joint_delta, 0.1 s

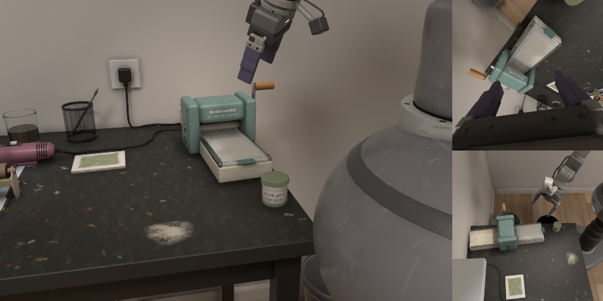R joints -1 32 9 124 -50 -3 5, 511 100 242, 42 18 -89, -75 62 -23, 94. Torso joints 214. Camera -283 313 379, 92 -17 -36, -19 -98 -1

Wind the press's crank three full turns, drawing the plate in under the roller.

R602535544464393451433500
